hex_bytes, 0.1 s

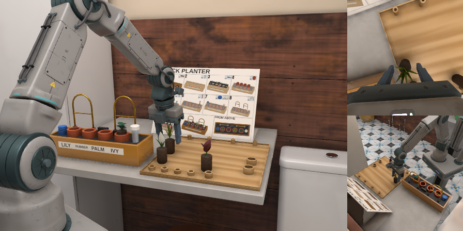R -22 364 1076, 10 98 15, 85 0 -53, 62. Camera 427, -1 25 97, 100 2 0

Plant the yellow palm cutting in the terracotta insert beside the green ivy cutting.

7FD80B808800800800CDB
